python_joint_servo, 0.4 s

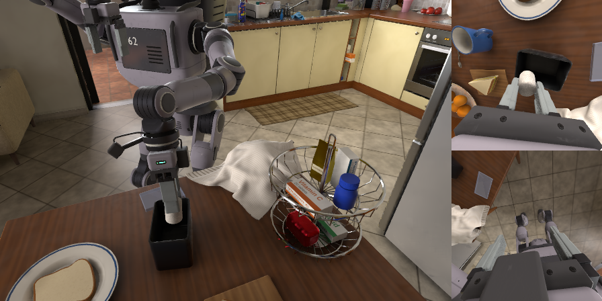R joints 124 1 -86 82 -56 98 -95, 338 45 377, 0 0 -100, 0 -100 0, 94. L joints 79 34 -62 45 -123 89 -54, 629 421 164, 19 17 -97, -85 -47 -25, 35. Torso joints 336. Camera 967 703 568, -76 -35 -55, -41 91 -2
right.servo_j([2.169, 0.016, -1.508, 1.432, -0.983, 1.709, -1.664])
right.gripper.move(0.094)
left.servo_j([1.385, 0.593, -1.079, 0.785, -2.147, 1.556, -0.947])
left.gripper.move(0.035)
torso.move(0.336)

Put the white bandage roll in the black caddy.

right.servo_j([2.169, 0.015, -1.508, 1.431, -0.983, 1.710, -1.664])
left.servo_j([1.279, 0.591, -1.095, 0.785, -2.150, 1.442, -0.928])
left.gripper.move(0.030)
